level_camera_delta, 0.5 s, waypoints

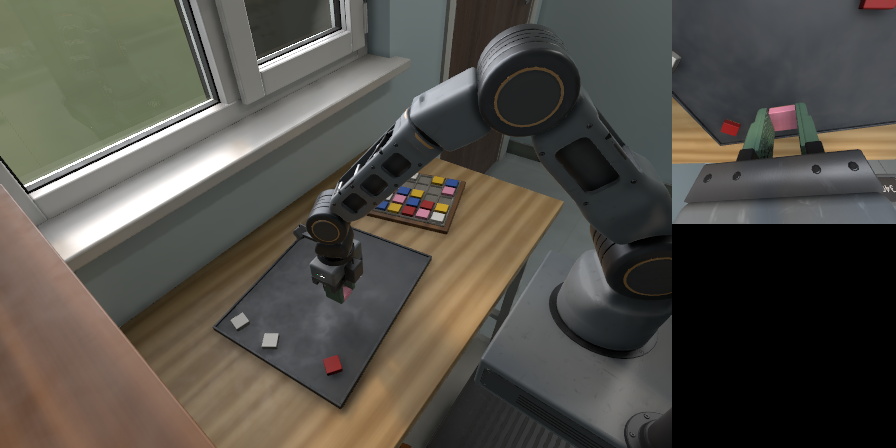R -48 610 482, 0 100 -1, 56 1 83, 29. Base. Camera 689, -6 67 74, 100 9 0

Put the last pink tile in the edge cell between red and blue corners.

R597500670500493500495 B500500500
